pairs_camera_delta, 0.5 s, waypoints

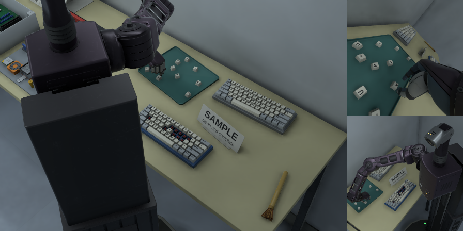R -62 -170 1733, 2 64 76, 77 48 -42, 11, tips 13 22 104, 13 56 106, 5 37 62, -8 34 55, -18 32 50. Base. Camera 1260, -2 -64 -76

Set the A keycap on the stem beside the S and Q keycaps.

position x=+4 y=+18 z=+24 rotation rx=-0.2 ry=-0.5 rz=-0.6 grip=-1 thumb thumb_x=+0 thumb_y=+0 thumb_z=+0 index index_x=+0 index_y=+0 index_z=+0 middle middle_x=+0 middle_y=+0 middle_z=+0 ring ring_x=+0 ring_y=+0 ring_z=-1 little little_x=+0 little_y=+0 little_z=+0 | base forward=+0 left=+0 turn_left=+0.0
